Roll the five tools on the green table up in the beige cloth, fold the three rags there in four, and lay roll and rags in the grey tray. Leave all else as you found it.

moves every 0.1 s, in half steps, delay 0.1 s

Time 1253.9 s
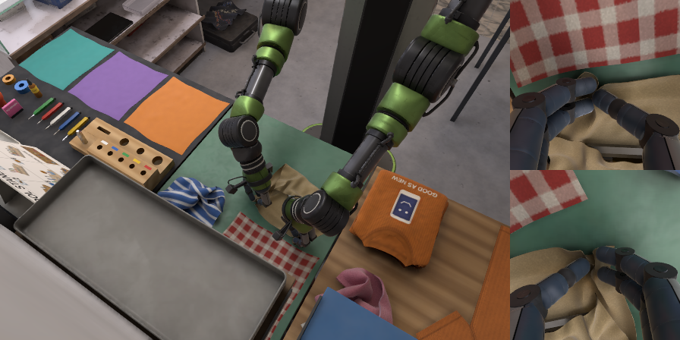C557 R495730371499600501443499582004t500487645i512508646m488508646e515648463 L521730344503600497435504576000t500506642i512493644m488493644e581629388

Ri500496500m500495500
Rt500504500i500496500m500495500 Lt500493498
Rt500504500i500495500m500495500 L500500503t500493497m500507498
Rt500505500i500495500m500499500 Li500507497
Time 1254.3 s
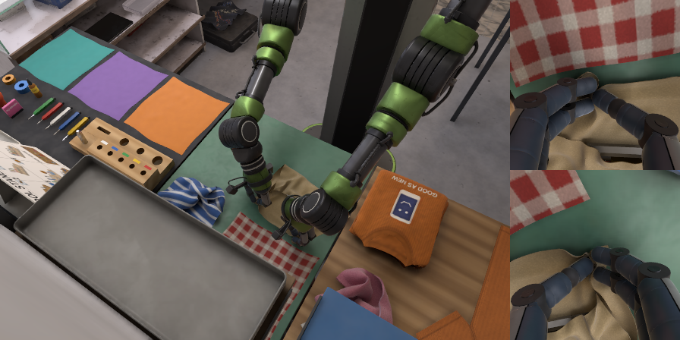C557 R495729371499600501443499582000t500490646i512504647m488504647e515648462 L521730344503600497435504576000t500506642i512493645m488493645e581630388

Rt500505498i500496498m500495498 Li500508497
Rt500511495i500492496m500490496 Lt500492497
Rt500516492i500487494m500485493 Lm500507497
Rt500516492i500487494
L503500502t500492496i500508497m500508497
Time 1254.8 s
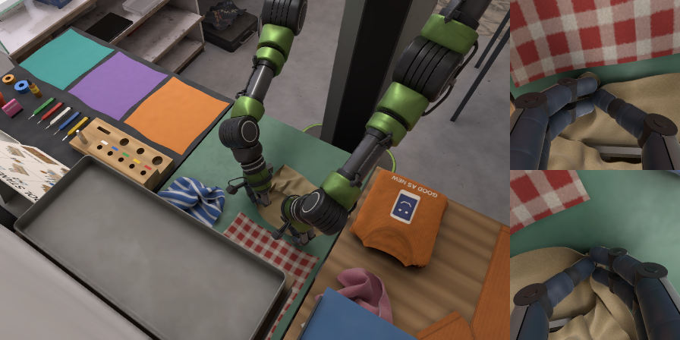C557 R495729371499600501443499582000t500491645i512503647m488503647e515648462 L521730344503600497435504576000t500506643i512493645m488493645e581630388

R504500505495500504500 L505496504498500506500
R505494506487498510500 L508488506496500515500
R507488510479496514500 L511482508492500524500
R509482512478494516500 L513476510491500528500
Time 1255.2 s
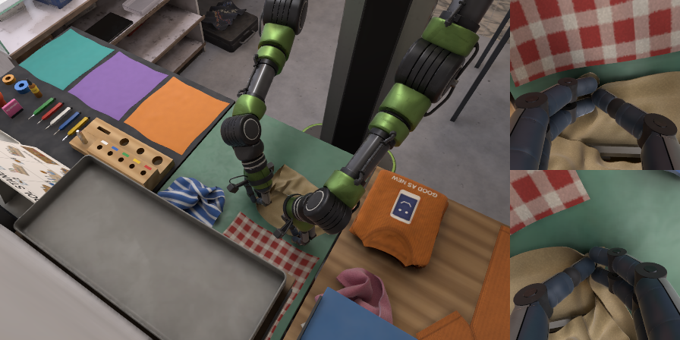C557 R496729371495600495442501582000t500491645i512503647m488502647e517649467 L521729345496600495435501576000t500506643i512494645m488494645e587636393

R510480513475492516500 L514476511491498528500t500491496i500508497
R509482512475492516500 L513478510491498528500
R506484512475492516500 L512482507491500528500
R504486511475488513500 L511484508491504528500i500509496
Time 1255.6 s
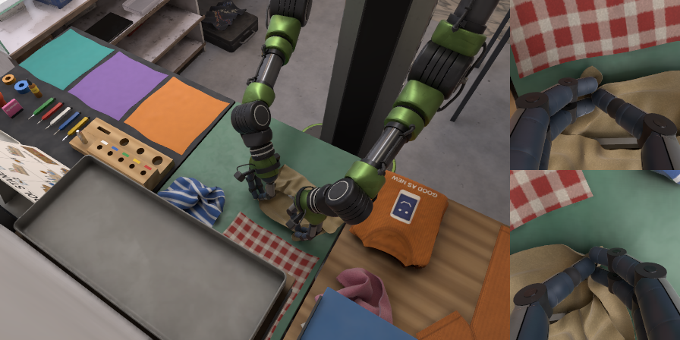C557 R497726373486597481438507578000t500491645i512503646m488502647e521651477 L523725346479597489435494575000t500506643i512494645m488494645e597643403

R506486512476484512500 L512486507492508527500m500508497
R506488512476482512500 L513486510492510527500
R508488513476482512500 L514488508492510527500
R505490514474484511500 L514488508492510527500
